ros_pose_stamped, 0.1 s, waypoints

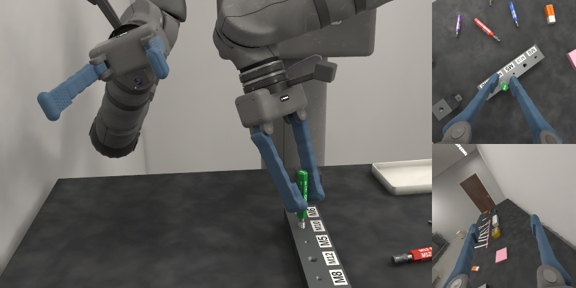R 637 -241 271, 100 0 -7, -3 -94 -34, 124. L 520 -8 74, 25 31 -92, 78 -62 0, 25. Camera 1231 -57 421, -93 -9 -35, -8 100 -4
right_pose: {position: {x: 0.6367, y: -0.2414, z: 0.2706}, orientation: {x: -0.720, y: 0.128, z: -0.671, w: 0.118}}
right_gripper: {position: 0.1240}
left_pose: {position: {x: 0.5198, y: -0.0083, z: 0.0742}, orientation: {x: -0.882, y: -0.425, z: -0.186, w: 0.087}}
left_gripper: {position: 0.0252}

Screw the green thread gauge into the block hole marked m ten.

right_pose: {position: {x: 0.6367, y: -0.2414, z: 0.2706}, orientation: {x: -0.720, y: 0.127, z: -0.671, w: 0.119}}
left_pose: {position: {x: 0.5172, y: -0.0086, z: 0.0744}, orientation: {x: -0.804, y: -0.558, z: -0.170, w: 0.120}}
left_gripper: {position: 0.0002}
